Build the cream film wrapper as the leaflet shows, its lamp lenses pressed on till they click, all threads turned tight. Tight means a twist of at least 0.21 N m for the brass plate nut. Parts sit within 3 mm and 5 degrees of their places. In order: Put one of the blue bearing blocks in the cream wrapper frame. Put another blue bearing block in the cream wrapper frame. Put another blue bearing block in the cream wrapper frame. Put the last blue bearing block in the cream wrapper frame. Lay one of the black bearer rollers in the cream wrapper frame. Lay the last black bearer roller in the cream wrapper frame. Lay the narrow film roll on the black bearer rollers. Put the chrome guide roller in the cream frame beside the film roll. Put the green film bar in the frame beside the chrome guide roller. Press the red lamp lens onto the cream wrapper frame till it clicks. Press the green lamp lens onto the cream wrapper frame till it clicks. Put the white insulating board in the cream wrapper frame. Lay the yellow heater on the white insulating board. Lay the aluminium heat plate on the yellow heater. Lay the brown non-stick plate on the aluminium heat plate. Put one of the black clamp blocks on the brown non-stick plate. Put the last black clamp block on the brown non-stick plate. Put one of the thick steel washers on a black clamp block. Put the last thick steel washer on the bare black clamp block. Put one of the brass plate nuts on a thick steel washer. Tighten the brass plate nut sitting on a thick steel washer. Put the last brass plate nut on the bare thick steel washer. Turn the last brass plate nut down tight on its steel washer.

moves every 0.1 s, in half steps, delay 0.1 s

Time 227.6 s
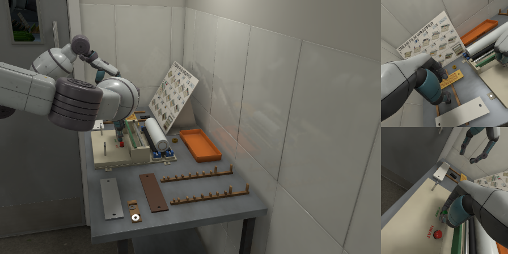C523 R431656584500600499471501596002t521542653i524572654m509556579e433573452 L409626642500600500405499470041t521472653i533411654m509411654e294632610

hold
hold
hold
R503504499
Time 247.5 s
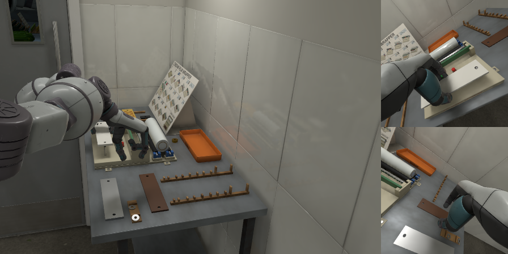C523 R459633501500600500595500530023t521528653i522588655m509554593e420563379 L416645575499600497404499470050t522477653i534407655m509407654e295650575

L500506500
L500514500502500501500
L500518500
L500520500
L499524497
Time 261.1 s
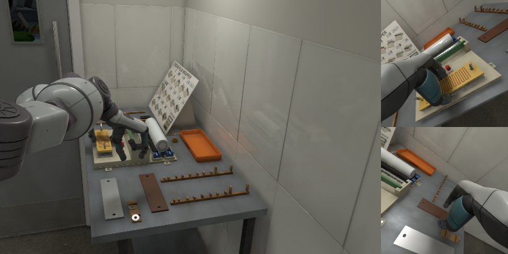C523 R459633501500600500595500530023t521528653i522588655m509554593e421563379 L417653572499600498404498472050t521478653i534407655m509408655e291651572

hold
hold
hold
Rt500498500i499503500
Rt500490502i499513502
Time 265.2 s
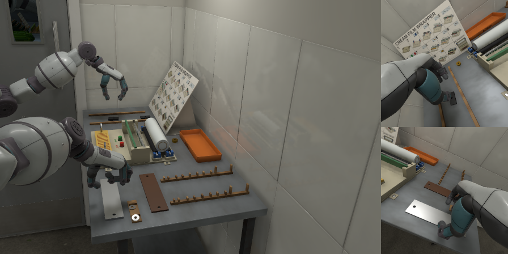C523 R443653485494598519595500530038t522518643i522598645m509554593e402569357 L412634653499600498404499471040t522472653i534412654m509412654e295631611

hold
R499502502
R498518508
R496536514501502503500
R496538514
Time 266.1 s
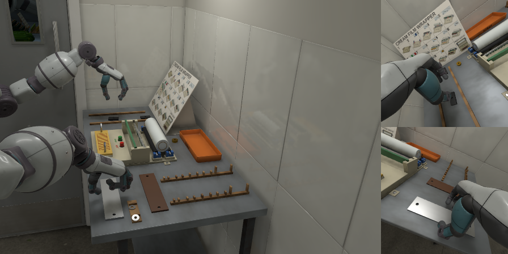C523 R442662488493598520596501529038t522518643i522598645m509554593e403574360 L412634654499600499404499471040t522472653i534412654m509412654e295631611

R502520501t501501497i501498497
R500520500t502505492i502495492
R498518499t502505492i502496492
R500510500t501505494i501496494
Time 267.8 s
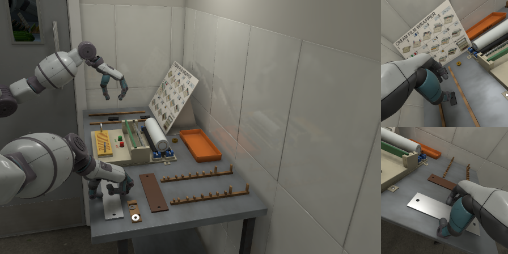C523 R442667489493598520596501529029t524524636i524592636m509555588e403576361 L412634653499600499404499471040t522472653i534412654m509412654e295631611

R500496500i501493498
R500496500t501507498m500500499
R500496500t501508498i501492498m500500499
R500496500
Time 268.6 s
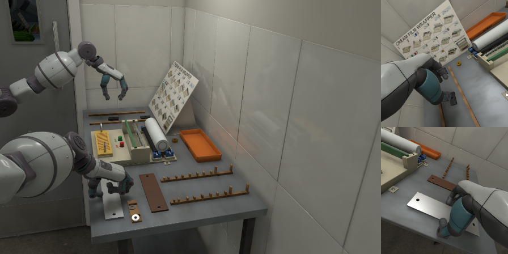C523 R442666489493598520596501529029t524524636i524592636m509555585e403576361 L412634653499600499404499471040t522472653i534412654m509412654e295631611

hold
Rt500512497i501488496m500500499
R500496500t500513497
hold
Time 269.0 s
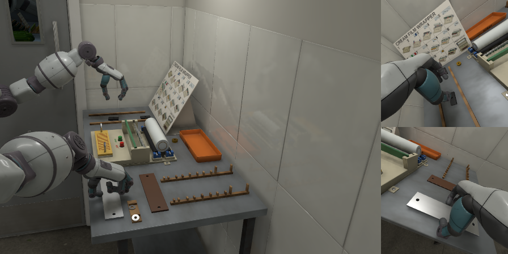C523 R442666488493598520596501529029t524524636i524592636m509555584e403576361 L412634653499600499404499471040t522472653i534412654m509412654e295631611

R500496500t501514496i502487496m500500499
R500484500
R500468500t501516495i502486495m500501498
R500450500
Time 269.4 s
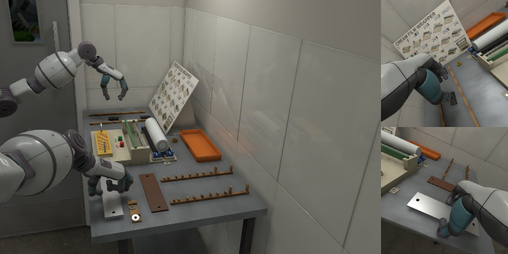C523 R442663489493598520596501529029t524524636i524592636m509555583e403575361 L412635653499600499404499471040t522472653i534412654m509412654e295631611

R500436500t501517495i502485495e508468491
R497426510e514466496
R493426524t502518494i503484494m500500499e518474508
R487440546e529490531
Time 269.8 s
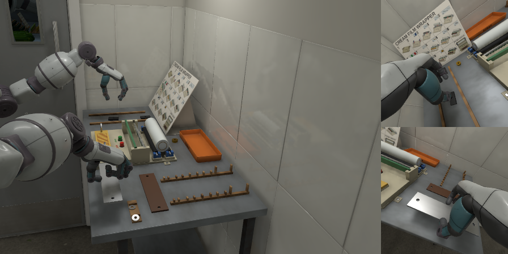C523 R441649490493598520596501529030t524524636i524592636m509556581e404570359 L412635653499600499404499471040t522472653i534412654m509412654e295632611

R480460567t501519494i503482494m500500498
R474480580
R477488584
R477492584e544524579
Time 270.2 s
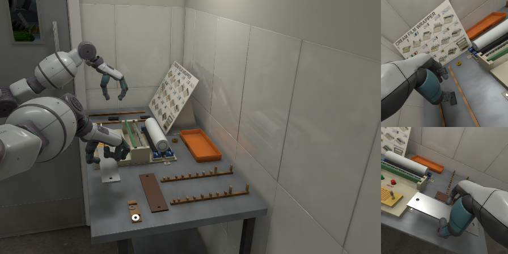C523 R437642504493598520596501529029t524524636i525592637m509556579e411571369 L412635653499600499404499471040t522472653i534412654m509412654e295631611

R475492583e542520582
R475492583e537524584
R473492582e532526584
R473492582e529524586
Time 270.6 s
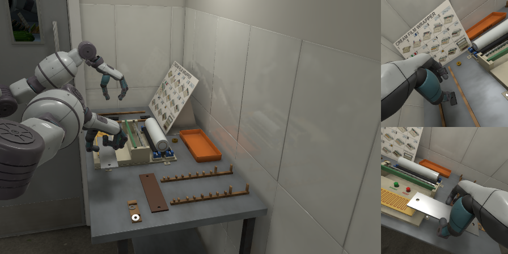C523 R432641522493598520596501529029t524524636i525592637m509556579e420577386 L412635653499600499404499471040t522472653i534412654m509412654e295631611

R475492583e526520587
R475494583e523518588
R473494582e519518587
R476492581e514516587
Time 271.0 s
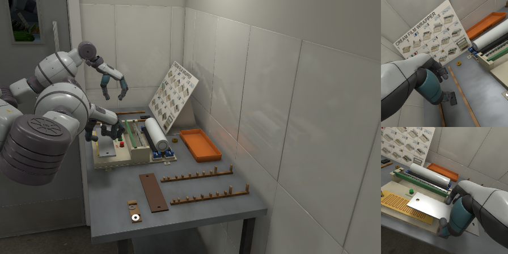C523 R426640540493598519596501529029t524524636i525592637m509556579e426581406 L412635653499600499404499471040t522472653i534412654m509412654e295631611

R475492583e511514588
R473494582t501520493e509512588
R474494580e505512586
R476494576e501510582
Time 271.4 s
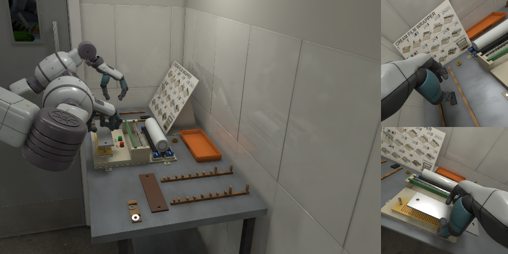C523 R421638558493598519596501529029t524524636i525592637m509556579e428585426 L412635653499600499404499471040t522472653i534412654m509412654e295631611

R479498569e497508572
R484506546e497508549
R492514525
R497510510
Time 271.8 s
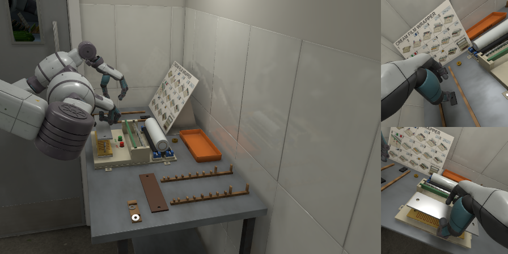C523 R417639571493598519596501529029t524524636i525592637m509556579e428586441 L412635654499600499404499471040t522472653i534412654m509412654e295631611

R501500503
hold
hold
hold
hold
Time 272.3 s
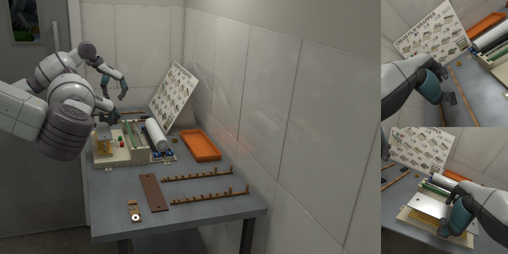C523 R417640572493598520596501529029t524524636i525592637m509556579e428588443 L412635654499600499404499471040t522472653i534412654m509412654e295631611

R498500499500498500500
R498506499
R498510499498500499500
R498510499
R497508501498500499500
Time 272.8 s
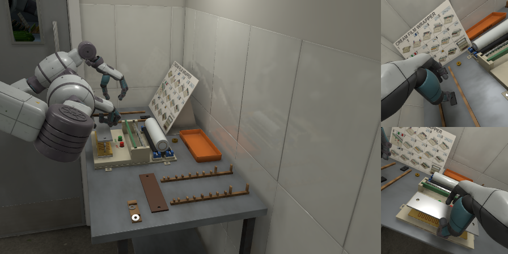C523 R416642572493598519596501530029t524524636i525592637m509556579e427588442 L412635653499600499404499471040t522472653i534412654m509412654e295631611

R497510501497500501500
R498508499
R498508499
R499506497
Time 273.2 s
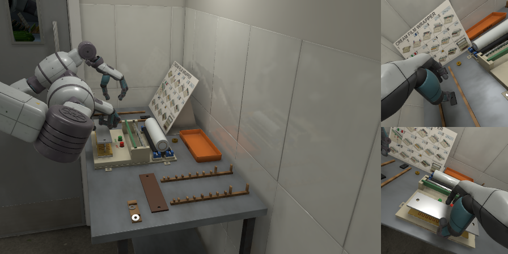C523 R416644572493598518596501530029t524524636i525592637m509556579e427589443 L412635654499600499404499471040t522472653i534412654m509412654e295631611

R499504497
R503502499
hold
R501502503
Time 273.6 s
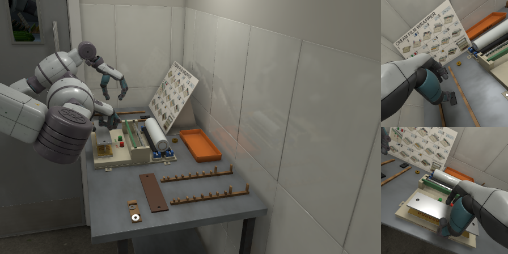C523 R416645572493598518596501530029t524524636i525592637m509556579e426590443 L412634654499600499404499471040t522472653i534412654m509412654e295631611

R498502503
R496500502
R497498498
R498500496
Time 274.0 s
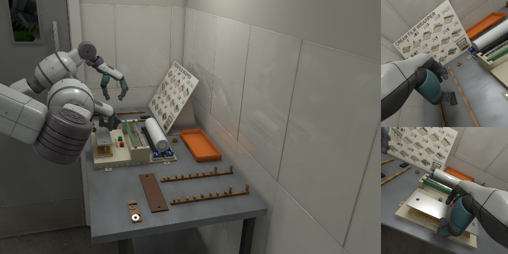C523 R416646572493598518596501529029t524524636i525592637m509556579e426590443 L412635653499600499404499471040t522472653i534412654m509412654e295631611

R500502496
hold
R500500500
R500502500e502494504
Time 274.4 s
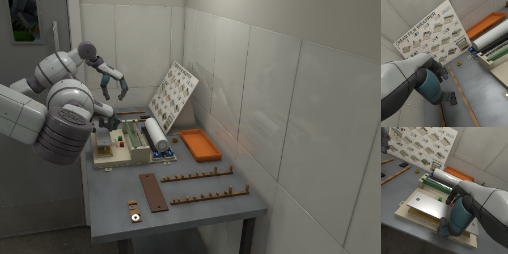C523 R416646572493598518596501530029t524525636i525593637m509556579e426591443 L412635654499600499404499471040t522472653i534412654m509412654e295631611

R500500500
hold
hold
R500500500498500499500
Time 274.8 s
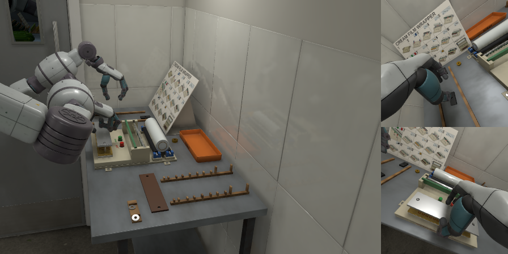C523 R416647572493598518596501529029t524525636i525593637m509556579e426590443 L412635653499600499404499471040t522472653i534412654m509412654e295631611

R500504500499500497500
R500508500499500497500
R498510499
R498510499498500499500
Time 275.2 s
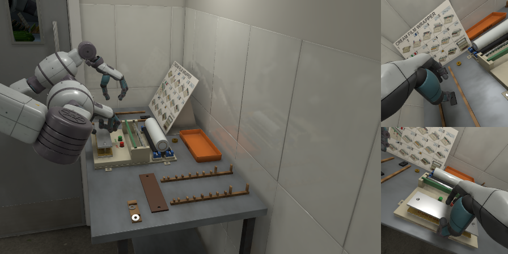C523 R416648572495598517596500529029t524525636i525593637m509556579e426591443 L412635654499600499404499471040t522472653i534412654m509412654e295631611

R498510499
R500510500
R500510500
R500510500
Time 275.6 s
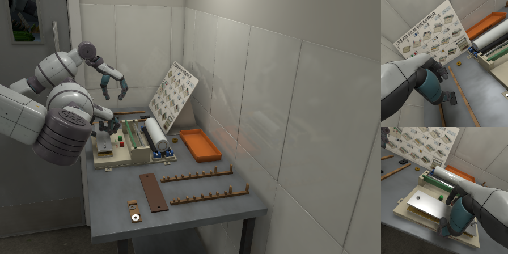C523 R416651572495599516596500529029t524525636i525592637m509556579e425592444 L412635654499600499404499471040t522472653i534412654m509412654e295631611

R500508500
R500508500
R501510498
R501510498
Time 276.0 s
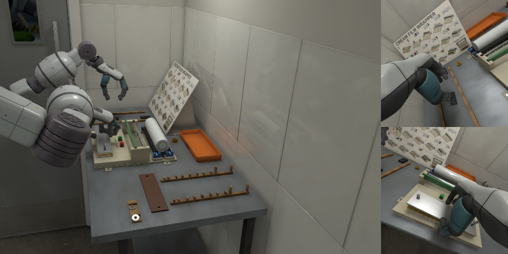C523 R416653572495599516596500529029t524525636i525592637m509556579e425593444 L412635653499600499404499471040t522472653i534412654m509412654e295631611

R500510500e502498501
R498506499
R500502500
hold
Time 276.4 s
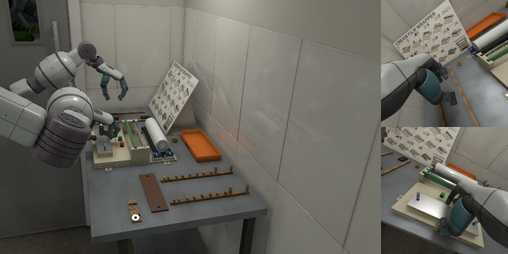C523 R416655572495599516596500529029t524525636i525592637m509556579e425593444 L412635653499600499404499471040t522472653i534412654m509412654e295631611

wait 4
R498500499
hold
hold
R500502500t501515495i502485495
Rt500505499i500495499
R498500499t500500501i500500501
Rt500499502i500501502
Rt498499502i500501503
Rt498498503i499502503
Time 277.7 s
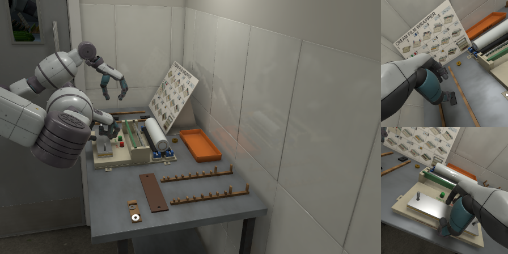C523 R416655572495599516596500529030t524524637i525593638m509556579e425594444 L412635653499600499404499471040t522472653i534412654m509412654e295631611

Rt499496506i499502506
Rt498497505i498503506
Rt500498503i499502505
Rt499500501
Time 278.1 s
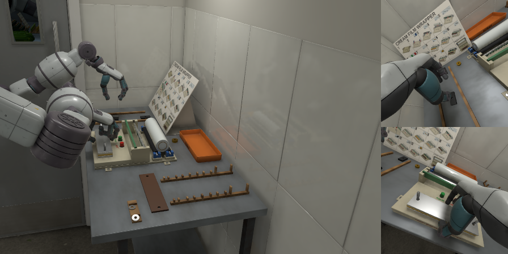C523 R416655572495599516596500529036t522520643i523598645m509556579e425594444 L412635653499600499404499471040t522472653i534412654m509412654e295631611

Rt501500501i500500499m500500501
R500498500t500498500m500499507
R500496500m500498509
R502494501m500499507
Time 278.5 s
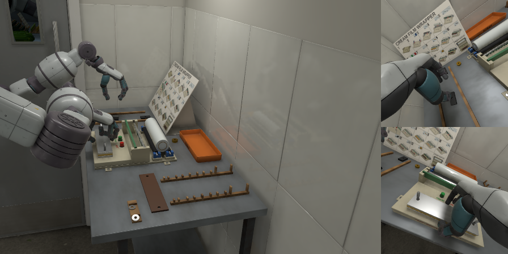C523 R416655572495599516596500529036t522520644i523598645m509555583e425594444 L412634653499600499404499471040t522472653i534412654m509412654e295631611

R500490500
R499468497m500500503
R505444491m499500503e514472492
R520432474t500499500m499500503e521458475
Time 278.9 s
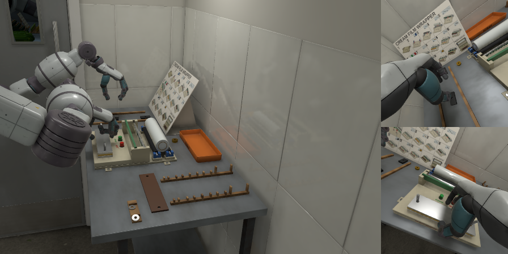C523 R416650571495599516596500529037t522519643i523598645m509554589e425593443 L412635654499600499404499471040t522472653i534412654m509412654e295631611

R535436456m500501502e521458452
R552458435m500501502e516466426
R564482422e508472407
R570496416502498501500m500500501e501476399
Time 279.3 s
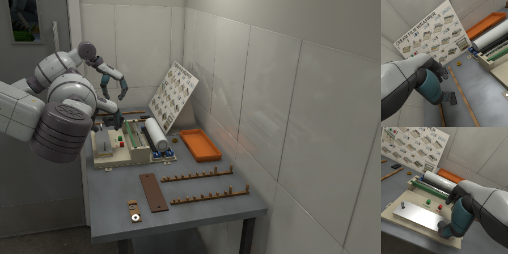C523 R425639560495599516596500529038t522518644i523598645m508555592e429584433 L412634654499600498404499471040t522472653i534412654m509412654e295631611

R570498416e497476399
R568500415e490474402
R568500415e485474406
R570500416e483472409
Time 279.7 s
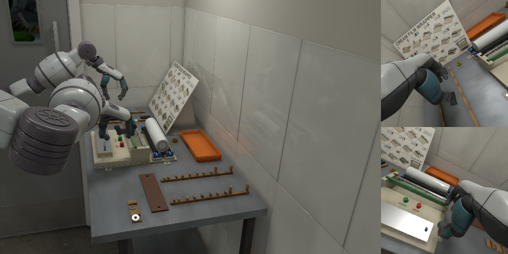C523 R440639542495598517595500530038t522518643i523598645m509555593e429579411 L412634653499600499404499471040t522472653i534412654m509412654e295631611

R570502416501500503500e480474414
R570498416e478472418
R570498416e476472421
R567500417e475472428
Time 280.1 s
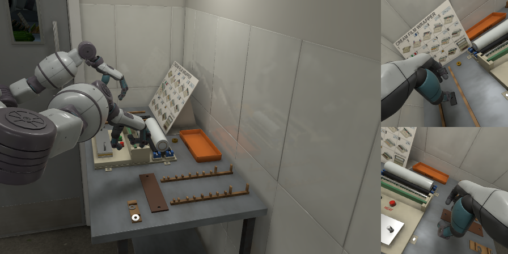C523 R455639523494598518595501530038t522518643i523598645m509555593e424573393 L412634653499600499404499471040t522472653i534412654m509412654e295631611

R567500417502500501500e475474432
R570504416e474476438
R565514420e473482447
R552538438e479498465
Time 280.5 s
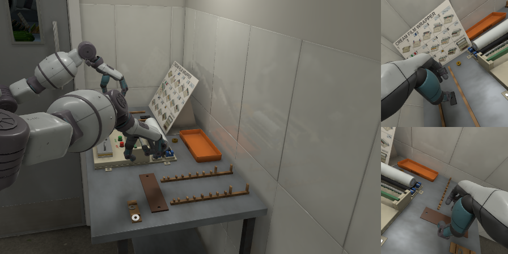C523 R470639505493598518595501530038t522518643i523598645m509555593e419567378 L412635653499600498404499471040t522472653i534412654m509412654e295631611

R534566457e484516484
R517568480e490526497
R507546495501500498500e495520501
R497530501
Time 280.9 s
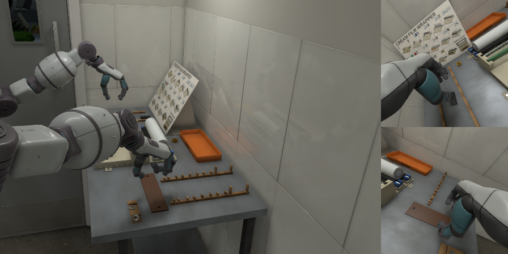C523 R477651497493598519595501531038t522518643i523598645m509555593e415569374 L412634653499600499404499471040t522472653i534412654m509412654e295631611

R497508501
hold
hold
R499520509
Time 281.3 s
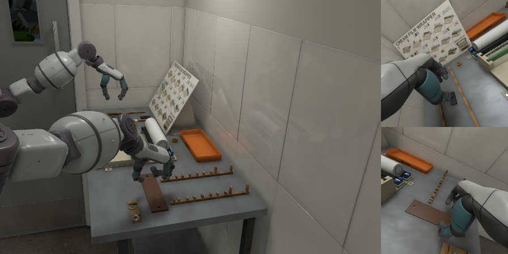C523 R476653497493598519595501531038t522518643i523598645m509555593e415570374 L412634653499600499404499471040t522472653i534412654m509412654e295631611

R497538517502502501500
R495540516
R498530511
R499526506501500498500
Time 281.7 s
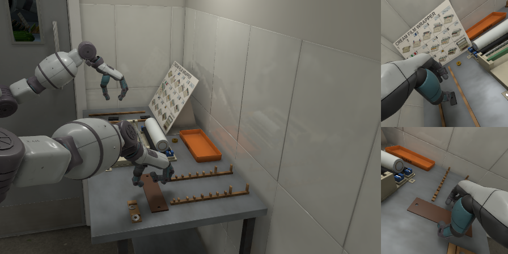C523 R476660500493598519595501530038t522518643i523598645m509555593e415575377 L412635654499600499404499471040t522472653i534412654m509412654e295631611

R497526501
R500522500e500506504
R502520501t500502497i500499497e501504505
R500520500t501505492i501496492e500506504
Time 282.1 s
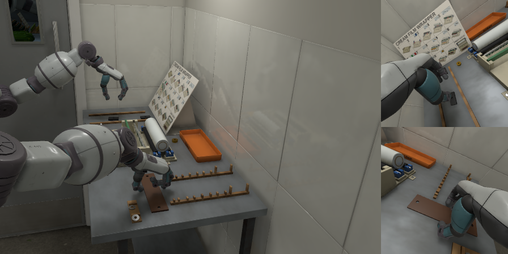C523 R475665501493598520595500530038t522518643i523598645m509555593e415577378 L412634653499600499404499471040t522472653i534412654m509412654e295631611

R498518499t502505492i502496492
R500512500t501504494i501496494
Rt501504497i501496497
Rt500499502i500499500
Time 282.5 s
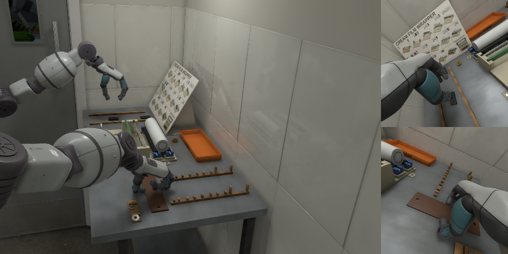C523 R475668500493598520595501530030t524523635i524593636m509555593e415578379 L412635653499600499404499471040t522472653i534412654m509412654e295631611

Rt500502502i500497500m500500498
R500500500t500503501i501497499m500500497
R500498500t500503499
Rm500500498
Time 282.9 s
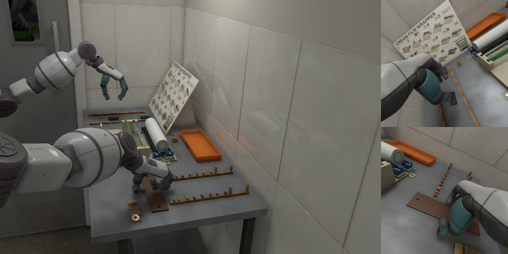C523 R475668501493598520595501530030t524524636i525592636m509555591e415578379 L412634653499600499404499471040t522472653i534412654m509412654e295631611

Rt500503499i500496499
R499498502t500504499m500500498
R499496502
R500496500t500505499i501495498m500500498
hold
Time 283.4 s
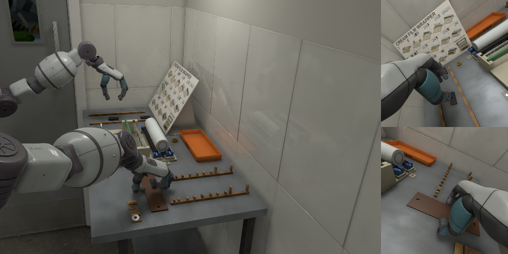C523 R475668501493598520595501530029t524524636i524592636m509555588e415578379 L412634653499600499404499471040t522472653i534412654m509412654e295631611

R500496500t500506498i501494498
R500496500t500507498i501493498m500500499
R500496500t500508498m500500498
Ri501492498
